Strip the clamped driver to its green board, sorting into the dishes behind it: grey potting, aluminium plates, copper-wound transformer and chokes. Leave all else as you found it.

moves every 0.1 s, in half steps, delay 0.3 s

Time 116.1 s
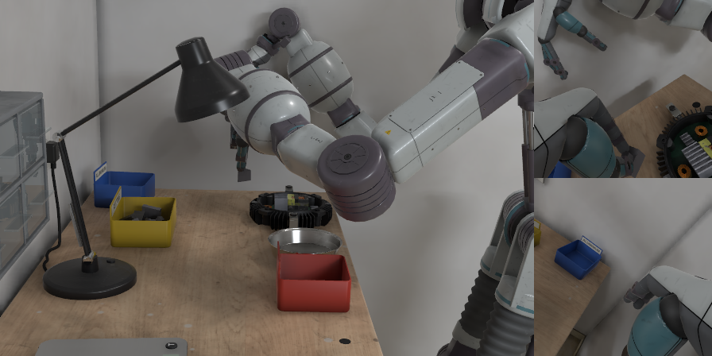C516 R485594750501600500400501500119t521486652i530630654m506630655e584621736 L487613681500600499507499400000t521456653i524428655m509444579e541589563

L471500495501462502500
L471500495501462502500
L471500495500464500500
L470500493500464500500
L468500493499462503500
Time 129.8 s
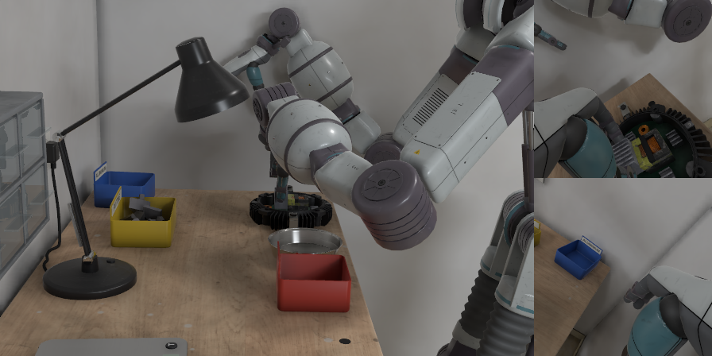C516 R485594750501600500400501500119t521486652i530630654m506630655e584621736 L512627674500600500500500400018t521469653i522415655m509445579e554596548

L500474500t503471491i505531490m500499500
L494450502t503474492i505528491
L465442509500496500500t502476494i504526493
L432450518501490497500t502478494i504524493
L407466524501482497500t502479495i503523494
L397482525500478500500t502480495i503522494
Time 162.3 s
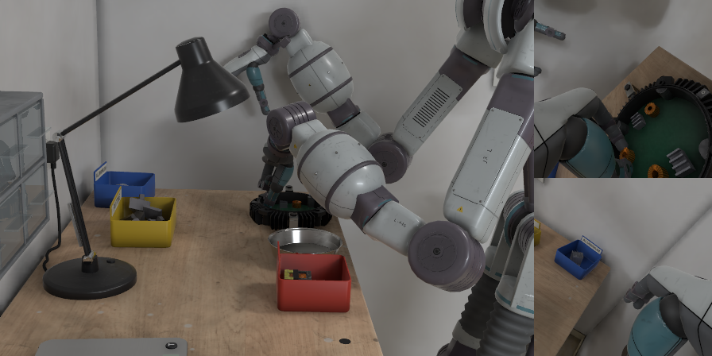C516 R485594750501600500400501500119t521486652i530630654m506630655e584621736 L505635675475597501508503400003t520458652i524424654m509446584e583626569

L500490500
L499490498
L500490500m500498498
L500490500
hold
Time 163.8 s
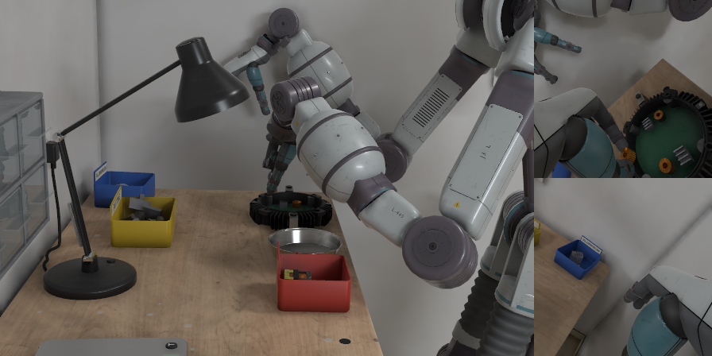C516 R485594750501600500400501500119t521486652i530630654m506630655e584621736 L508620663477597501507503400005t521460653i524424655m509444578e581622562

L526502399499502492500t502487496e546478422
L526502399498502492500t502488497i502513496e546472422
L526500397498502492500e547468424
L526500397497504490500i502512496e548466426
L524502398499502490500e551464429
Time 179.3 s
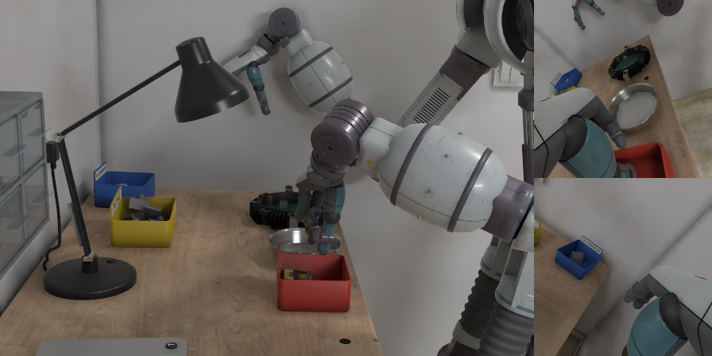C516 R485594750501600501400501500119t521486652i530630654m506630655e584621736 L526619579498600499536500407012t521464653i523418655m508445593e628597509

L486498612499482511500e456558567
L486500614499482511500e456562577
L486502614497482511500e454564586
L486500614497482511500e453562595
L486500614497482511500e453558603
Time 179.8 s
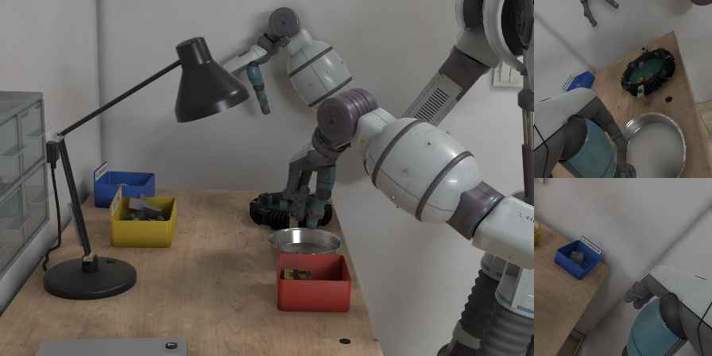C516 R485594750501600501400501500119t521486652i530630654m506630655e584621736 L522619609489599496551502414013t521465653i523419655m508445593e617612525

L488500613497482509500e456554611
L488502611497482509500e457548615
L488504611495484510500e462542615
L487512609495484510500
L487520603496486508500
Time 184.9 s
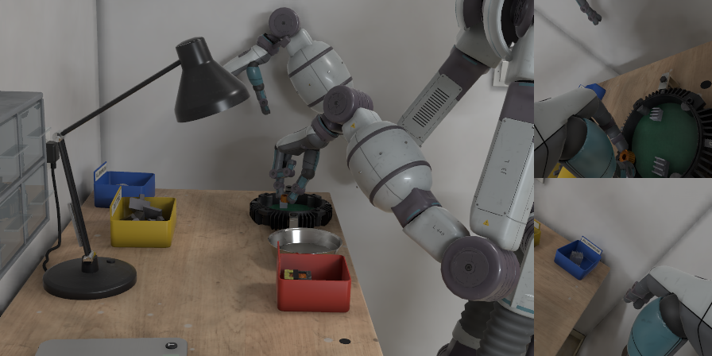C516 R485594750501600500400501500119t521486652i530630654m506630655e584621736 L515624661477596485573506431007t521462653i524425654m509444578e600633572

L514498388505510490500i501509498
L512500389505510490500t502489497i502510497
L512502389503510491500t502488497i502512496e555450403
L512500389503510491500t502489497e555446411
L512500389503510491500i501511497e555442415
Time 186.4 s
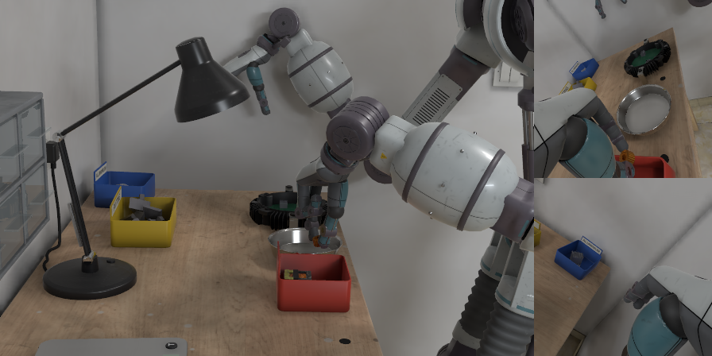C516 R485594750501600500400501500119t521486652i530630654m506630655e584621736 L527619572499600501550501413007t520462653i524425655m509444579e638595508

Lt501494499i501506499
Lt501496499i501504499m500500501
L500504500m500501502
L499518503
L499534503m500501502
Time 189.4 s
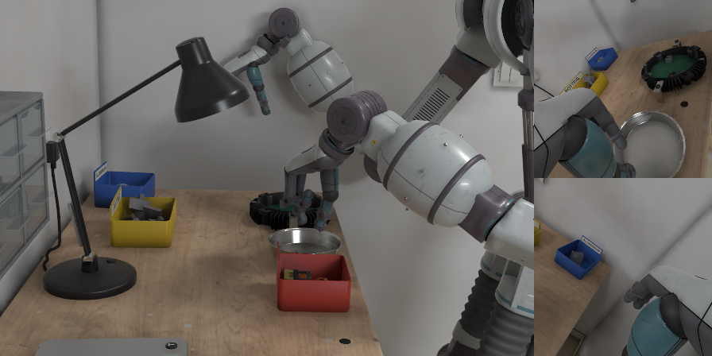C516 R485594750501600501400501500119t521486652i530630654m506630655e584621736 L524619602503600503576499435012t521464653i523419655m508445593e625610522

L489500604504468501500e461556613
L491500604504468501500e467550618
L491500604503468501500
L491498604503466501500
L491500604503466501500
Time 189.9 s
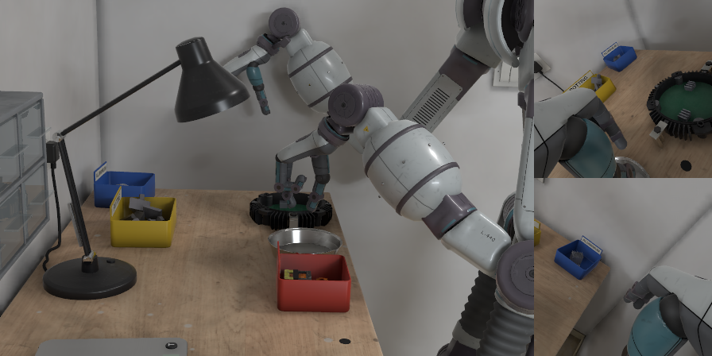C516 R485594750501600501400501500119t521486652i530630654m506630655e584622736 L521619633502600508593501464012t521464653i523419655m508446593e611630556

L491500604504468501500e462514598
L491502604504468501500e436494561
L490506600503468501500e434490557
L490514598503472501500e462496577
L492524593502478499500e490502585
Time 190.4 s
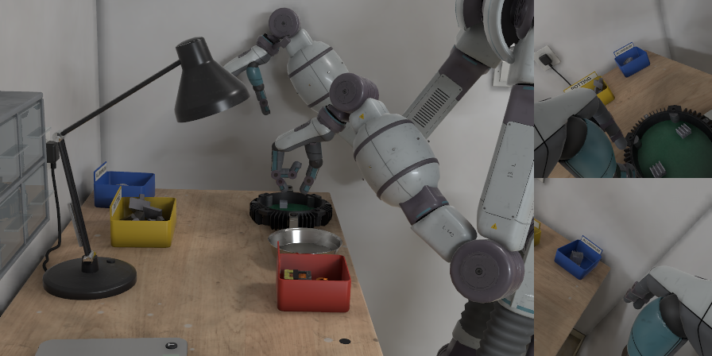C516 R485594750501600500400501500119t521486652i530630654m506630655e584622736 L519619659499599512600502492012t521464653i523419655m508446593e604636581

L494532567503486501500e506504557
L497536537e513506521
L501526510e511504501
L500506500
L499500498
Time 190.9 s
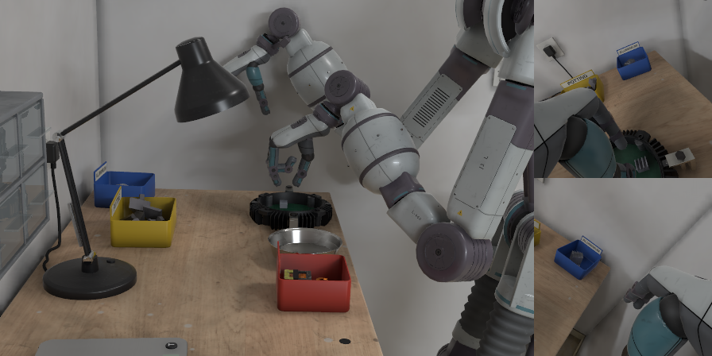C516 R485594750501600500400501500119t521486652i530630654m506630655e584621736 L516624683496599513599502516012t521464653i523419655m508446593e595635599

hold
hold
hold
L496508499
L493520498
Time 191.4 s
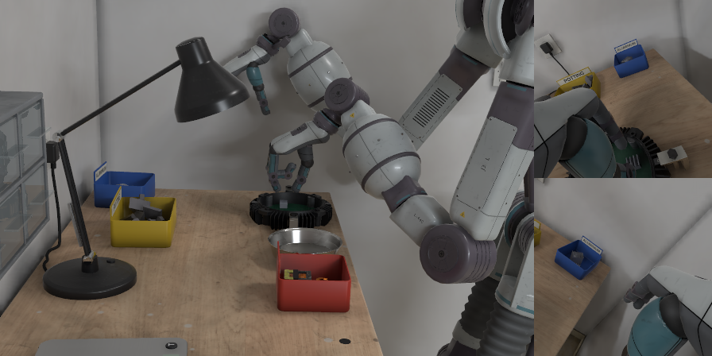C516 R485594750501600500400501500119t521486652i530630654m506630655e584621736 L516627685495599513599503516012t521464653i523419655m508446593e597635599

L495528497
L497530499
L500528500
L502524499
L502518499
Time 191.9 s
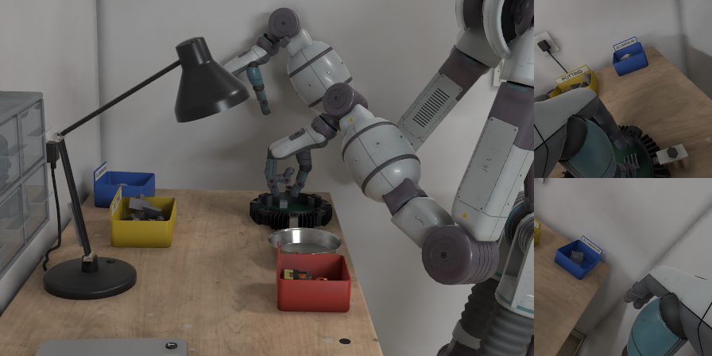C516 R485594750501600500400501500119t521486652i530630654m506630655e584621736 L515631684495599513599502516012t521464653i523419655m508446593e599636598

L503512501
L503506501
hold
Li500502500
Lt500497501i500501500
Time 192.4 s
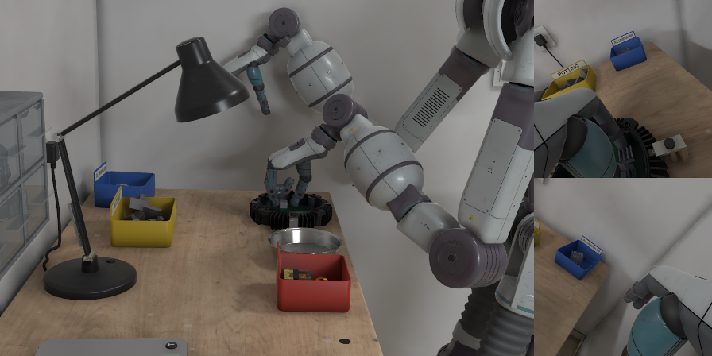C516 R485594750501600500400501500119t521486652i530630654m506630655e584621736 L515636684495599513599503516011t521464653i523420655m508446593e601637596

hold
hold
Lt500494500
Lt500494500
Lt500493499
Lt500493499
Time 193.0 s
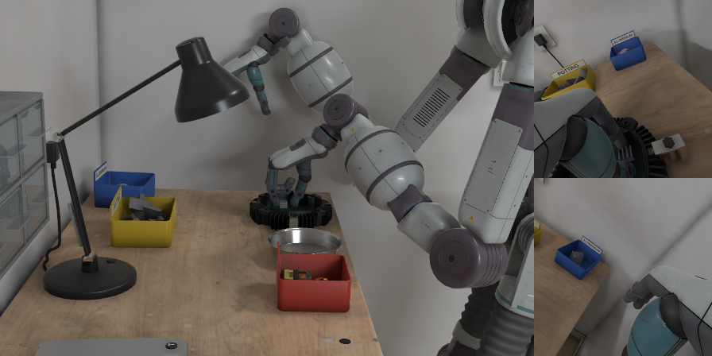C516 R485594750501600500400501500119t521486652i530630654m506630655e584621736 L516636684496599513599502516009t521462654i523419655m508446593e601637596

Lt500493499
hold
Lt501495498i501508498
Lt502483493i503521493m500500497
Lt504471487i506532487m500501496
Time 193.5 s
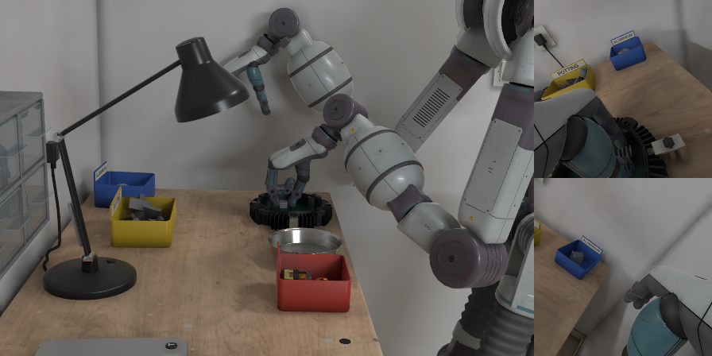C516 R485594750501600500400501500119t521486652i530630654m506630655e584621736 L516636684495599513599502516002t521455654i523419655m508446593e601637596

Lt504468486i506534486
Lm500500496
L499498503500500500500m500500496
L499496504m500500496
L499492504m500500496
L499490504
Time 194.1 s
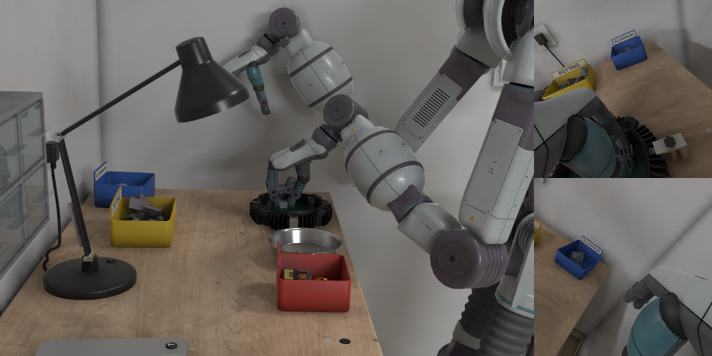C516 R485594749501600500400501500119t521486652i530630654m506630655e584621736 L516636684495599513599502517000t523453653i526422655m508446588e602637596

L499488503t504468486m501500496
L498494501
L498494501t507469486m500500497
L500492500
L500488500t508468486m500499498
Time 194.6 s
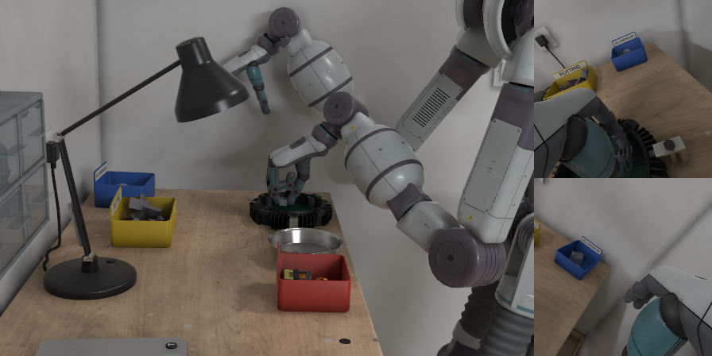C516 R485594750501600500400501500119t521486652i530630654m506630655e584621737 L515634685495599513599503516000t519453652i527423655m509446582e601636597

L500488500
Le491498499
hold
L500500500
hold
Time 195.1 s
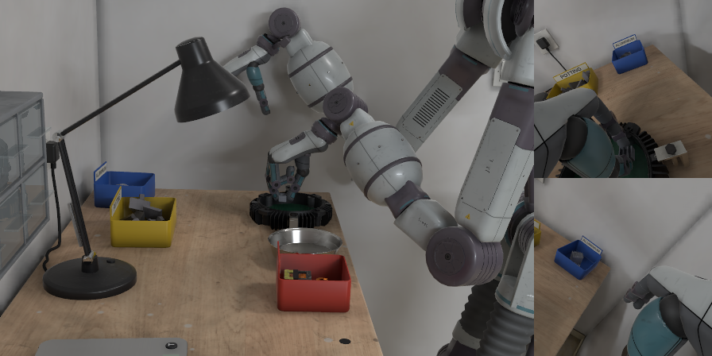C516 R485594750501600500400501500119t521486652i530630654m506630655e584621736 L515632685495599513599503516000t520453652i527422655m509445579e600636598

L500496500t508471487i501530488m500499499
L498476501t508477491i500524491
L490452503t508480493i502520494
L459444511497500499500t504483494i503517495
L426452520t501485495i502515496e424472544
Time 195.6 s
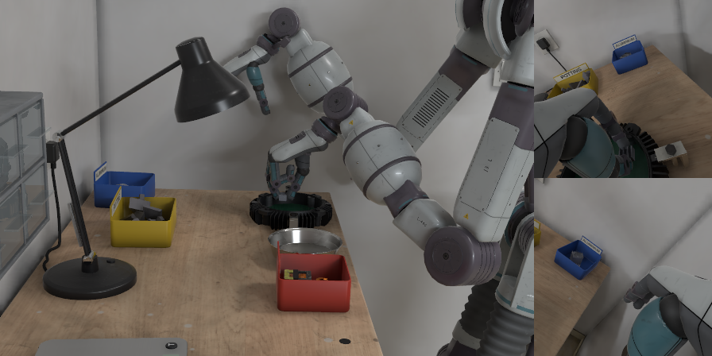C516 R485594750501600500400501500119t521486652i530630654m506630655e584622736 L515632685495599513599502516000t520453652i525422655m509445579e599636598

L403468525495500497500t500486496i502514496e417464543
L393484528t500487496i502513496e423464542
L392494529496500499500t500488496e428464538
L393500526496498499500i502512497e432462537
L392498529496498501500t499489496e430454531
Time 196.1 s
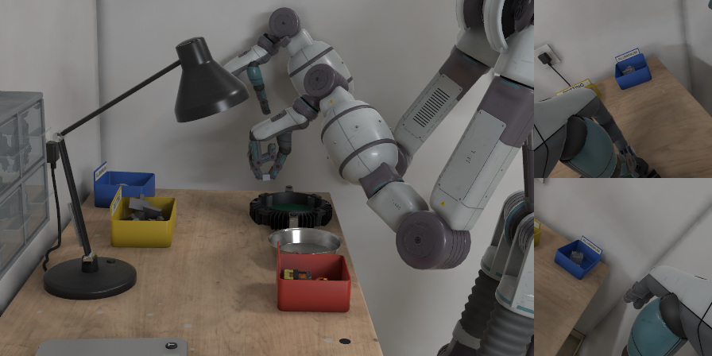C516 R485594750501600500400501500119t521486652i530630654m506630655e584621736 L501620688497599511599502516001t525454653i523421655m509444578e584630607

L392500529496500501500e415442511
L392502529496500501500e413438505
L391502527498498501500e411430504
L392502529498498501500t500490497e418426512
L391500527498500501500e420418513
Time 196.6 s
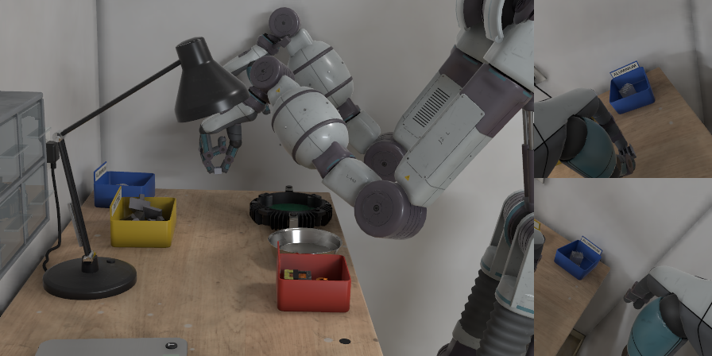C516 R485594750501600501400501500119t521486652i530630654m506630655e584621736 L469619696499600506599501517001t524454653i523421655m509444578e558614617

L393502528497500499500i501511497e421408515
L391502527496500501500t499490497e419396516
L392504529498500501500e423386523
L397506525498500501500e436384535
L414506519e456404539
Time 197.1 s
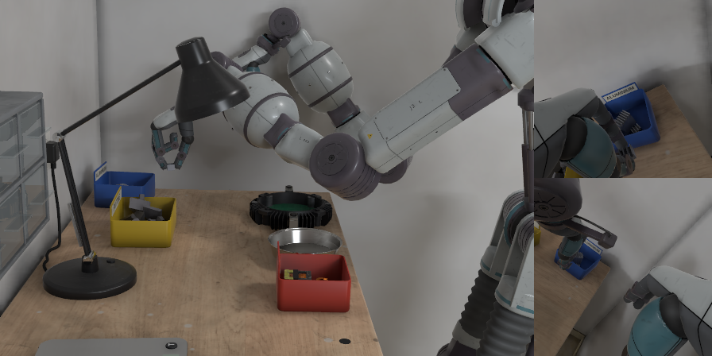C516 R485594750501600501400501500119t521486652i530630654m506630655e584621736 L443619703501600502598499518001t524455653i523421655m509444578e540596620

L439510513e476434535
L470510505e491470518
L490502501e496494501
hold
hold
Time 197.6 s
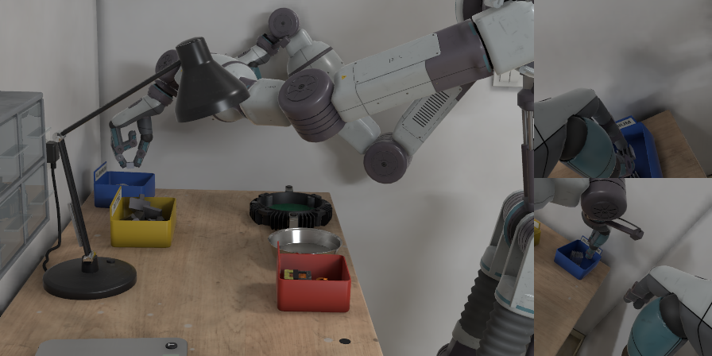C516 R485595750501600500400501500119t521486652i530630654m506630655e584621736 L419621709502600499598499518001t523455653i523421655m509444578e525568631

hold
hold
L504522501e499502496
L506544500e498500494
L504566499e499500498
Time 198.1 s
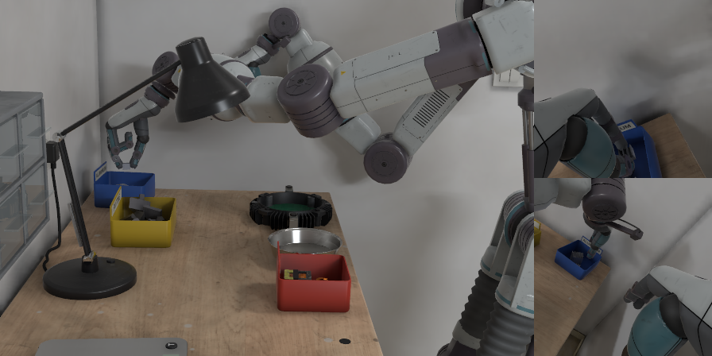C516 R485594750501600500400501500119t521486652i530630654m506630655e584621736 L417621709500600500598500518001t523455653i523421655m509444578e525567631

L500570500e499496504
L500560500e498494507
L500538500t499492498i501509498e497490503
L500516500t500497499i501503499e496490501
L499508498t501500500i500499500e497492499
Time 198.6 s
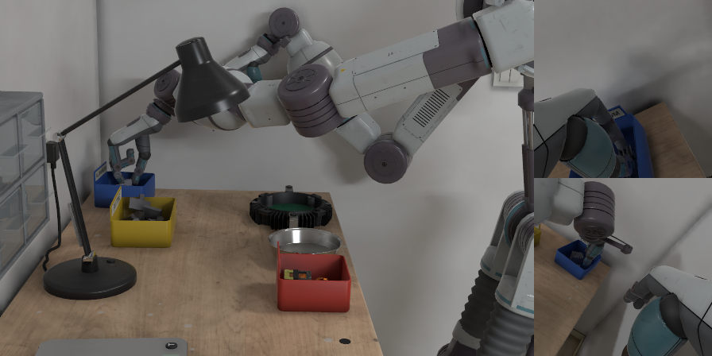C516 R485594750501600500400501500119t521486652i530630654m506630655e584621736 L418634709500600499598500518001t522455653i523421655m509444578e525567631

Lt501500500e497496499
L500502500t501501500i500499500
Li499498500
Lt500503500i499496500
Lt500504499i499495500
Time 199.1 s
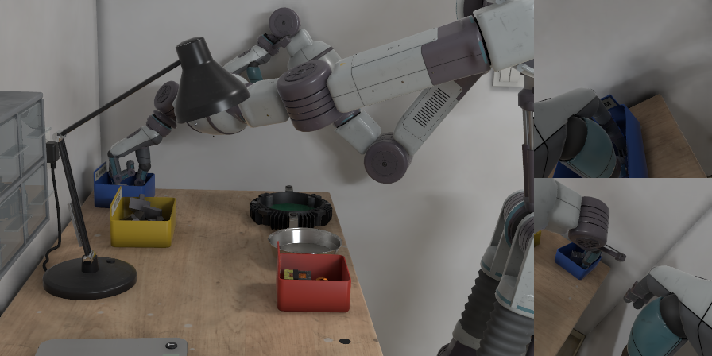C516 R485594750501600500400501500119t521486652i530630654m506630655e584621736 L418639709500600500598500518004t522456653i523420655m509444578e524565631

Li499494500
Li499494501
L500498500t500501500
L498476501t500499501i499496501e491478490
L499450498t499503501i500501500m499502515e478454478
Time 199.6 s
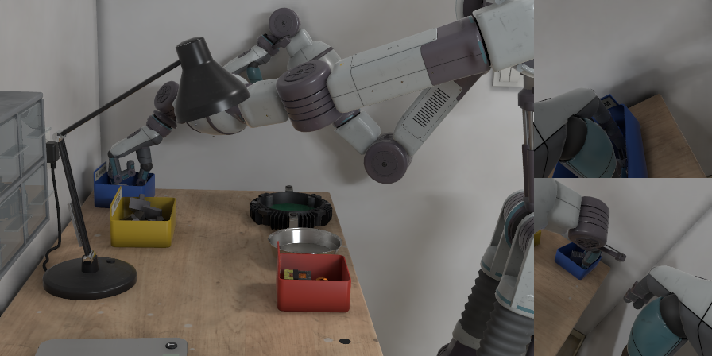C516 R485594750501600500400501500119t521486652i530630654m506630655e584622736 L418639709500600500598500518009t522460653i523417654m509444578e524565631

L505418496t499502500i500503499e469432462
L520410491t499503500i501506500e470440447
L551432477499500498500i501505500m500500503e476470419
L583464465497500499500m500499501e485496400
L600486457495500497500e491508400
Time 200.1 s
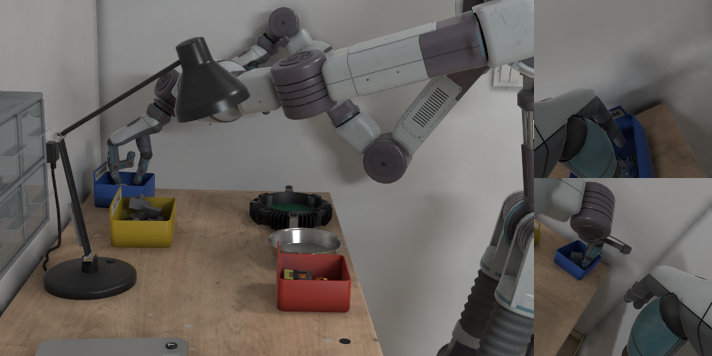C516 R485594750501600500400501500119t521486652i530630654m506630655e584621736 L419627709499600500598501518011t522463653i523416655m508447591e518554623

L604492456495500497500e496508411
L604498456493500498500e502508422
L604498458493502498500e507508430
L604500458492502496500e508510439
L604502458492500496500e509508443
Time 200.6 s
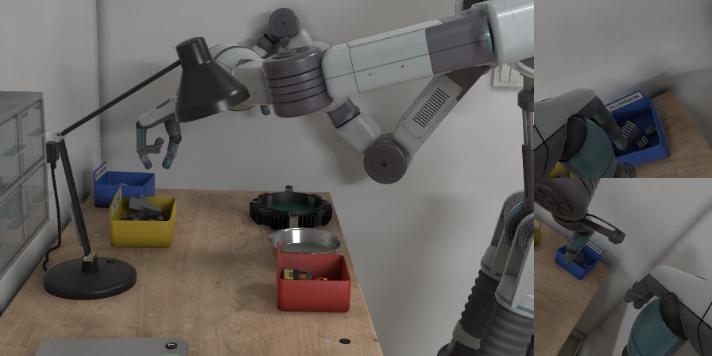C516 R485595750501600500400501500119t521486652i530630654m506630655e584622736 L440619700499600497598502518011t521464653i523420655m508446593e516554602

L604504458493500498500e509508449
L602500457493500498500e509508451
L604500456493500498500e511510456
L604500458493502498500e511510461
L604500458493502498500e512510465
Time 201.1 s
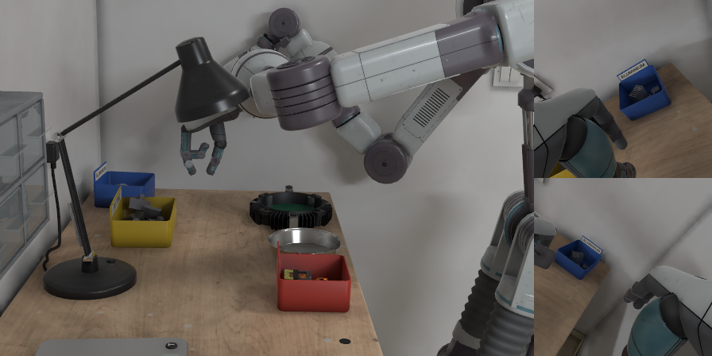C516 R485594750501600500400501500119t521486652i530630654m506630655e584621736 L470619687498600492598504517011t521464653i523420655m508446593e519557581

L604502456492500496500e512512471
L604502458493500498500e511514475
L604504458491500499500e510510480
L602512459e498484488
L595518463493500498500e485454499
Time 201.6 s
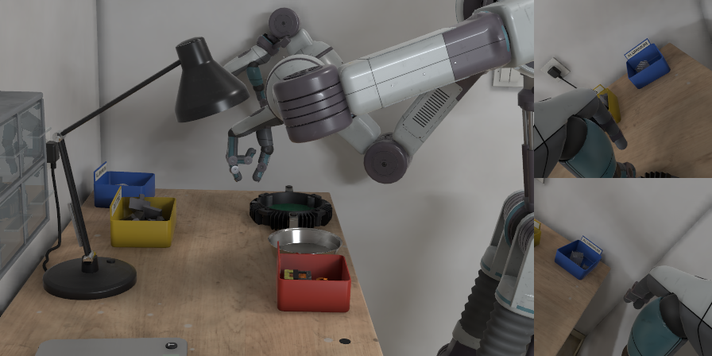C516 R485594750501600500400501500119t521486652i530630654m506630655e584621736 L495619676498599487599504516011t521464653i523420655m508446593e521559573

L569534472e483456507
L539538485e487470513
L517528494e492486509
L506508498499500498500
hold
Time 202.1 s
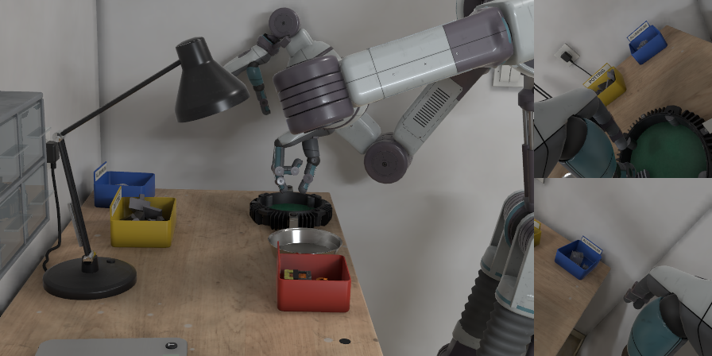C516 R485594750501600500400501500119t521486652i530630654m506630655e584621736 L521624666497598482599506515011t521464653i523420655m508446593e520552571

hold
L500510500
L502522499
L502530499
L499532498
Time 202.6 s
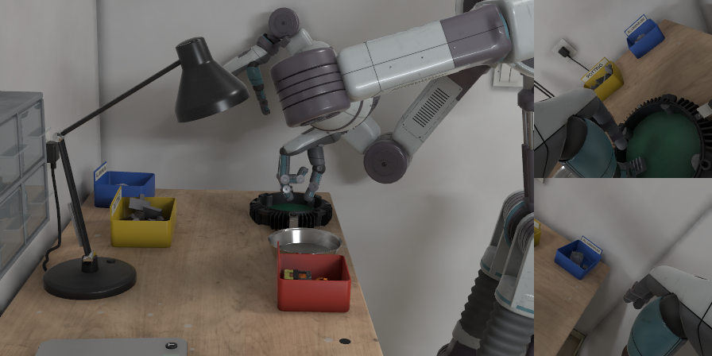C516 R485594750501600500400501500119t521486652i530630654m506630655e584621736 L522626665498598482599505515011t521464653i523420655m508446593e520552571

L499528498
L500524500
L500518500e499504504
L498512501
L498506501
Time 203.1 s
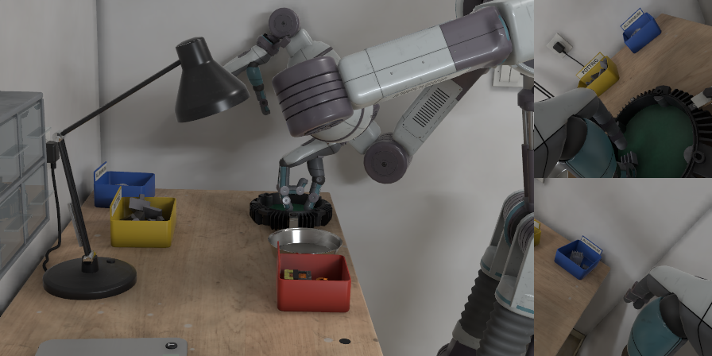C516 R485594750501600500400501500119t521486652i530630654m506630655e584621736 L522634665498598482599505515011t521464653i523420655m508446593e521557571

hold
hold
Lt501497500i500504500
Lt501495500i500506500
Li500506500
Lt501495500i501506500
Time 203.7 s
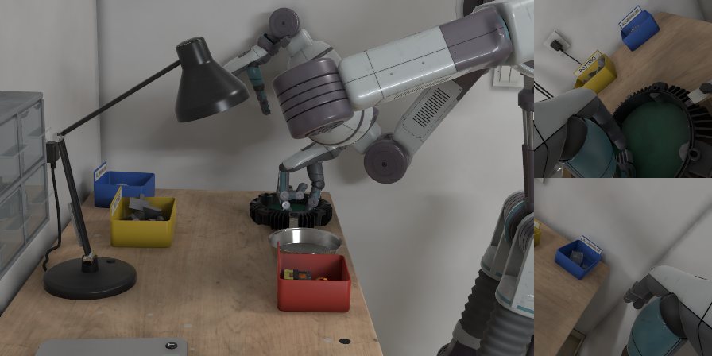C516 R485594750501600500400501500119t521486652i530630654m506630655e584622736 L522636665498598482599504515011t520464653i523420655m508446593e521557571

Lt501495500i500501500
Lt501494500
Lt501492498i501509497m500500499
Lt503480493i504523492m500500496
Lt504469487i506534485
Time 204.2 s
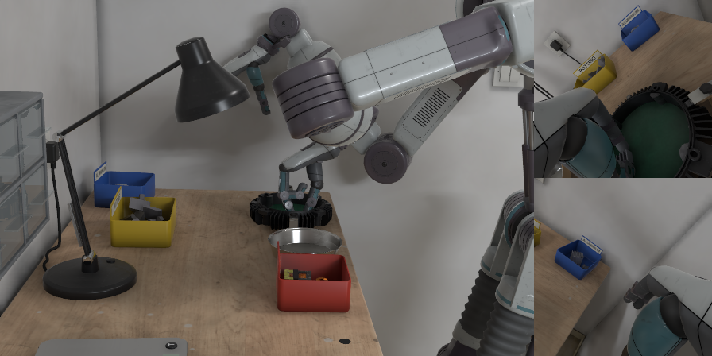C516 R485594750501600500400501500119t521486652i530630654m506630655e584622736 L522636665498598482599504515005t520461654i524425656m508446593e521557571

Lt505466486i507535484m500500496
L499502498t505466486i506535484m500500496
L500500500m500500496
L500496500m500500496
L500494500i506534484m500500496
L500492500
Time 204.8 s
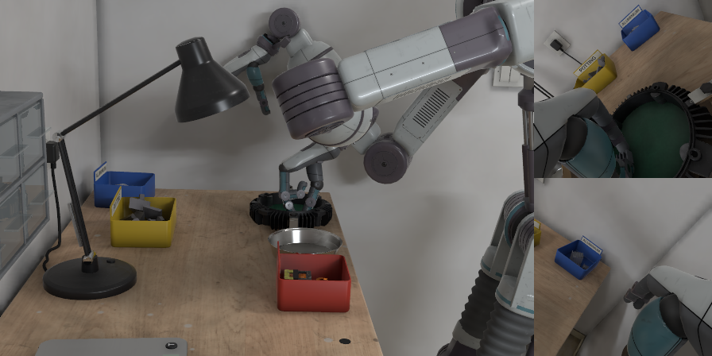C516 R485594750501600500400501500119t521486652i530630654m506630655e584622736 L522636665498598482599504515002t520459653i524428655m508445588e521557571

L500492500m500500496
L500494500t505472489i505529487
L500492500t505478493i504522492m500500497
L500490500t504484495i503516494m500499497
L500488500
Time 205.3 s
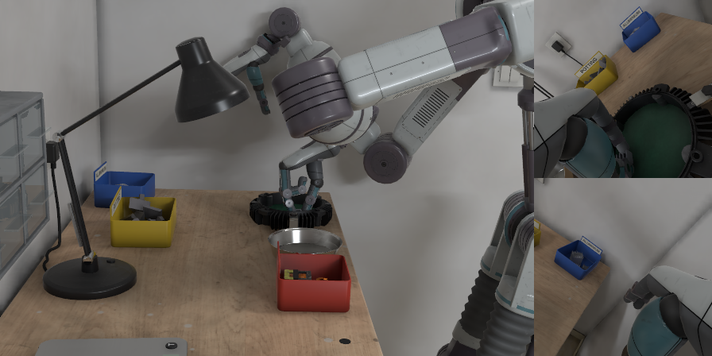C516 R485594750501600500400501500119t521486652i530630654m506630655e584622736 L522634665498598482599505515002t520459653i524428655m508445581e520556571

L500490500i501517494
hold
hold
hold
L498476501t503487496i502515495e496482499
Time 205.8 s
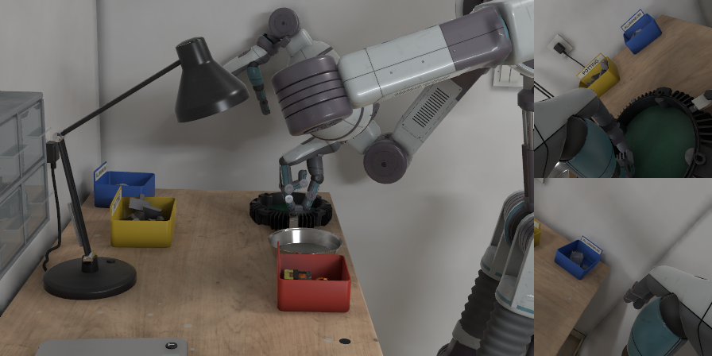C516 R485594750501600500400501500119t521486652i530630654m506630655e584621736 L522632665498598482599505515003t521459653i525427655m508444578e520555571

L491452505t503489497i502512496e485446507
L462442520t502490497i501512496e478424517
L436452537502500499500t502492498i501510497e480438521
L415468548504500499500t502492498i501509497e486464521
L403484550506498498500m500500501e490482522
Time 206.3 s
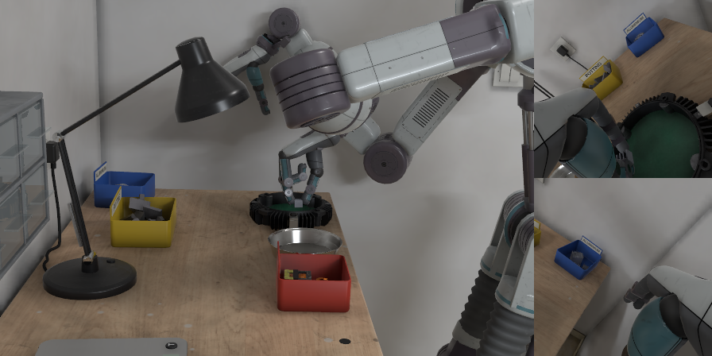C516 R485594750501600500400501500119t521486652i530630654m506630655e584621736 L521627665498598482599505515003t521459653i524427655m508444578e519550571

L401492551506498500500i501508498e492488526
L403498550506500500500t501491498i501509498e493494530
L402498548507500502500t501490498i501510497e495496529
L400498547509500501500t502489497i502512496e495498531
L397500546509500501500t502488497i502513496e497514530
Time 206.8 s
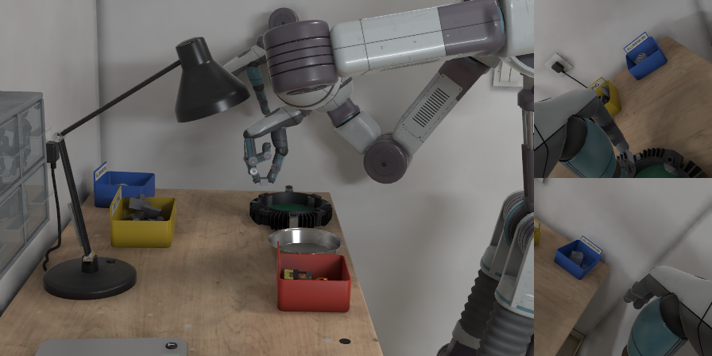C516 R485594750501600500400501500119t521486652i530630654m506630655e584621736 L499619677499599485599503516004t522460653i524427655m508444578e515540578

L396502544507500502500t502486496i502513496e498522534
L397502539507500502500e498514539
L395500538507500502500e499504542
L396502536507498502500t501487497e498504547
L396502536509498501500e499506551
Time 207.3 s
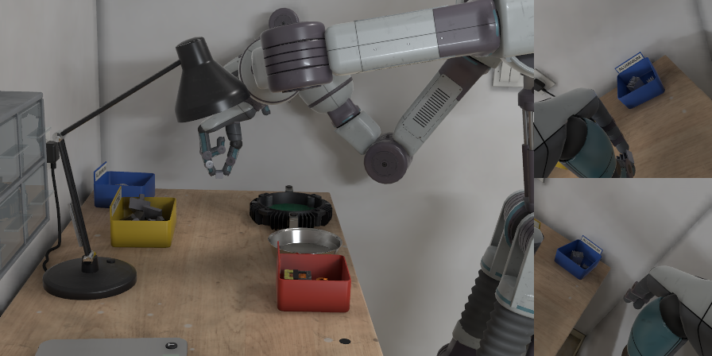C516 R485594750501600501400501500119t521486652i530630654m506630655e584621736 L469619691500600491599501517004t522460653i524427655m508444579e513542590

L395502534507500502500e501506554
L393502532507500502500e501506561
L395504532507500502500e504508570
L400508530505500503500e508510577
L418508526504500505500e511508574
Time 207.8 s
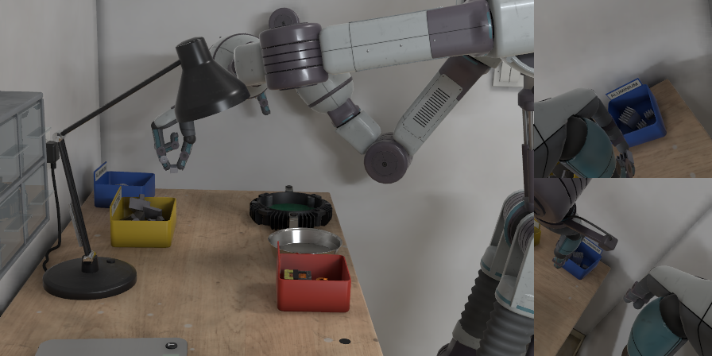C516 R485594750501600501400501500119t521486652i530630654m506630655e584621736 L444619700501600496598499518004t521460653i524427655m508444579e513542602

L443514518
L470510510
hold
Lt501489497i502511496
Lt501493498i501508498
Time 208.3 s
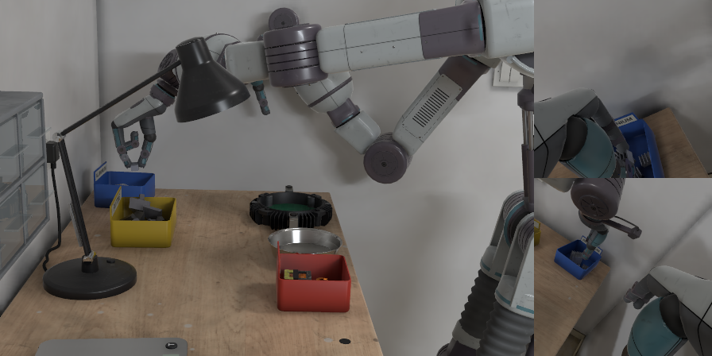C516 R485595750501600500400501500119t521486652i530630654m506630655e584621736 L420621708502600500598499518004t521460654i524427655m508444579e516544624

Lt501494498i501507498m500500501
L500502500m500500502
hold
L500502500m500501502
L500502500
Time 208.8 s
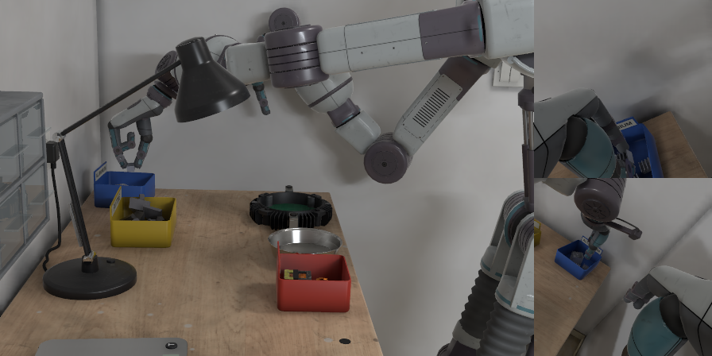C516 R485594750501600500400501500119t521486652i530630654m506630655e584621736 L419621708500600500598500518004t521460653i524427656m508444579e516545623

hold
hold
hold
L497514505
L495532510
L497552509
